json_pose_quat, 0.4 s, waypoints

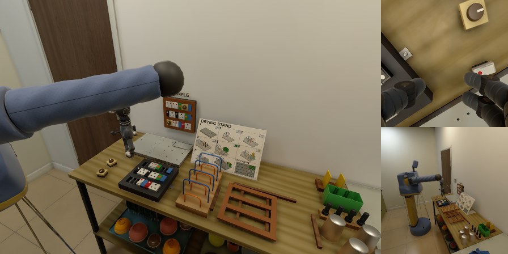R 646 -54 109, 5 1 -100, 36 93 3, 53, tips 0 -39 177, 15 37 178, -15 37 178. Base. Camera 168 -915 738, 69 57 -45, 65 -76 2
{"arm": {"position": [0.646, -0.054, 0.109], "rotation": [0.022, 0.184, 0.983, 0.009], "gripper": 0.053, "thumb": [0.000, -0.039, 0.177], "index": [0.015, 0.037, 0.178], "middle": [-0.015, 0.037, 0.178]}, "base": [0.000, 0.000, 0.000]}

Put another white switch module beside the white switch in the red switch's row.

{"arm": {"position": [0.666, 0.016, 0.094], "rotation": [0.020, 0.028, 0.999, 0.004], "gripper": 0.054}}
